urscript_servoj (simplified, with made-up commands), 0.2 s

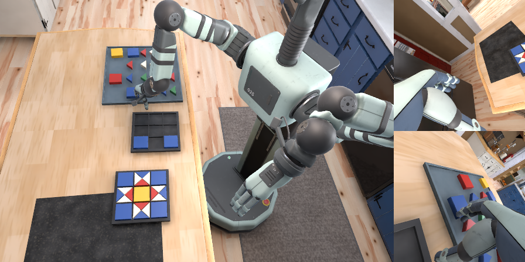R joints 127 15 10 117 54 -3 80, 428 -366 48, 1 1 -100, -4 -100 -1, 67, tips 13 -1 105, 20 79 105, 5 79 105, -8 34 55. L joints 172 45 46 104 73 -26 -39, 474 282 411, -1 1 -100, -100 0 1, 81, tips 13 10 103, 18 -89 104, 3 -89 105, -11 -90 102. Torso joints 827. Base. Camera 760 390 1021, -38 -42 -82, -82 57 8
right: servoj([2.2234, 0.2583, 0.1828, 2.0459, 0.9361, -0.0592, 1.3957])
right: rq_move(44)
right: set_thumb([0.013, -0.001, 0.105])
right: set_index([0.020, 0.079, 0.105])
right: set_middle([0.005, 0.079, 0.105])
right: set_ring([-0.008, 0.034, 0.055])
left: servoj([3.0011, 0.7827, 0.8033, 1.8232, 1.2746, -0.4545, -0.6731])
left: rq_move(0)
left: set_thumb([0.013, 0.010, 0.103])
left: set_index([0.018, -0.089, 0.104])
left: set_middle([0.003, -0.089, 0.105])
left: set_ring([-0.011, -0.090, 0.102])
set_torso([0.827])
set_base([0.000, 0.000, 0.0000])

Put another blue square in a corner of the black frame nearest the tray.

right: servoj([2.1954, 0.3495, 0.1028, 1.8666, 0.9571, -0.2134, 1.4009])
right: rq_move(43)
left: servoj([3.0171, 0.7827, 0.8035, 1.8233, 1.2748, -0.4546, -0.6730])
